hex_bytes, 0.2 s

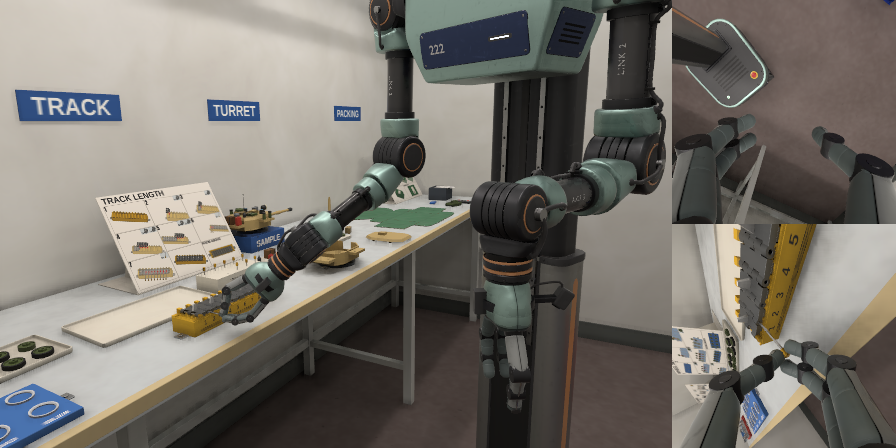R -245 391 981, -76 65 1, 65 76 -3, 0, tips 0 -8 145, 12 8 147, -12 3 144. L 218 339 585, 4 100 2, -6 2 -100, 62, tips 0 40 146, 12 -39 147, -12 -39 147. Base. Camera 441, 0 20 98, 100 3 0

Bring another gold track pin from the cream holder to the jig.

8187D982E800800800FFF80080080080080080080080080080080080080080080083A800800800800800800800800800800800800
